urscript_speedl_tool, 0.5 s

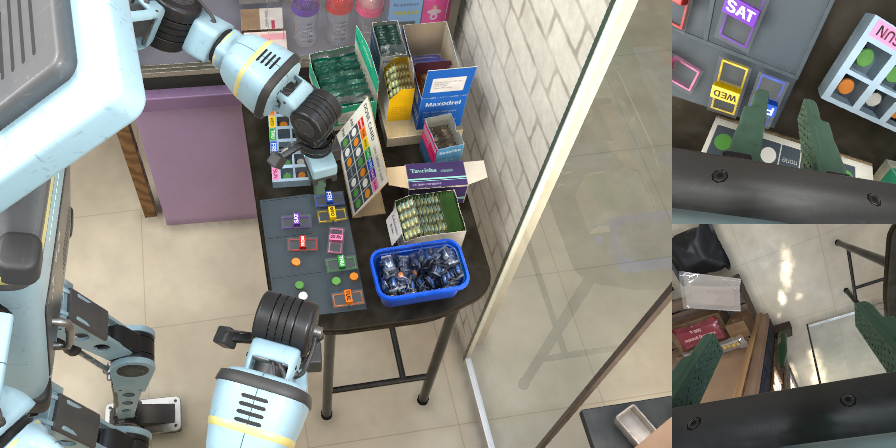R -41 1118 414, 0 100 0, -6 0 100, 110. L -9 1304 898, 0 100 0, -31 0 95, 26. Base. Camera 2066, 2 85 52, 100 -2 0

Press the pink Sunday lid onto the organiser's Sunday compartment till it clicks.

speedl(in_tool([0.000, 0.000, 0.000, 0.00, 0.00, 0.00]), a=5) # right
rq_move(0) # right
speedl(in_tool([-0.015, -0.196, 0.016, 0.00, 0.01, 0.67]), a=5) # left
rq_move(194) # left
set_base([0.000, 0.000, 0.000])
